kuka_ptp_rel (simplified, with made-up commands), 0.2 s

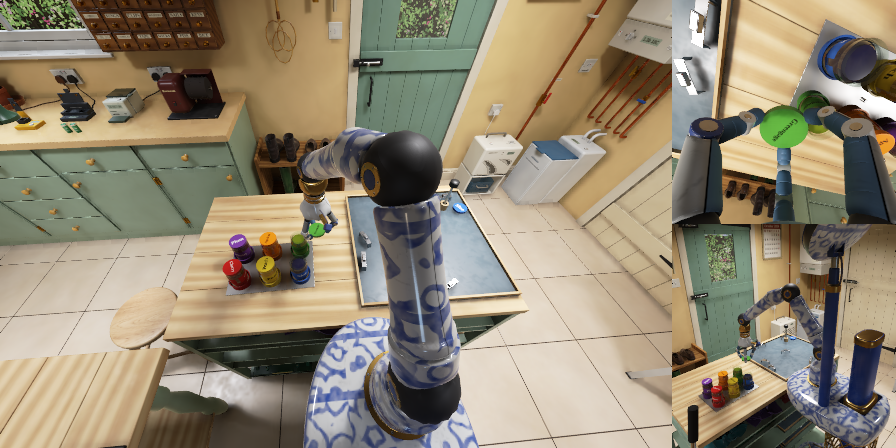R joints -12 29 11 100 -7 50 -55, 508 170 138, 4 2 -100, 15 99 2, 51, tips 0 -33 146, 29 17 146, -29 17 146. Torso joints 582. Base. Head -4 50. Camera 17 145 743, 64 -5 -76, -8 -100 0

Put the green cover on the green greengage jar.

PTP_REL {A1 -2.19, A2 1.18, A3 0.09, A4 -0.59, A5 -0.83, A6 -0.43, A7 2.07}
GRIP(35.7)
